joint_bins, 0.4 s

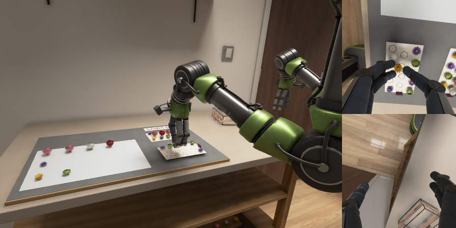R joints -5 16 106 -38 -103 -125, 559 -247 124, -1 0 -100, -42 91 0, 123, tips 0 -71 145, 12 70 146, -12 70 146. L joints 27 -8 125 15 -79 158, 428 363 66, 0 0 -100, 100 5 0, 13, tips 0 16 146, 12 -16 147, -12 -12 146. Torso joints 627. Base. Camera -140 607 337, 90 -35 -28, -35 -94 4

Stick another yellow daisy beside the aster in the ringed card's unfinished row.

128 128 128 128 128 128 251 128 128 128 128 128 128 128 128 128 105 114 136 113 137 148 0 128 128 128 128 128 128 128 128 128 128 128 128 128
